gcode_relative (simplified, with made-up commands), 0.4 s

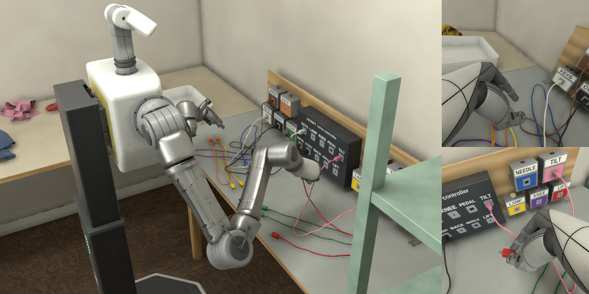R 553 -239 957, 19 63 -75, 82 -53 -23, 1, tips 17 38 134, 17 61 136, 7 49 67, -11 47 60. L 500 300 922, 68 -19 -71, -26 -97 0, 13, tips 15 -30 134, 16 -71 136, 7 -47 80, -11 -43 71. Base. Camera -281 -1371 1916, 36 78 -52, 89 -44 -4

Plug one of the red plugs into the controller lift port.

T1 G91 G1 X27.9 Y18.7 Z-4.2 A1.4 B2.9 C-16.5 S0.1
T2 G91 G1 X0.0 Y0.3 Z-0.1 A0.0 B0.0 C0.0 S12.6
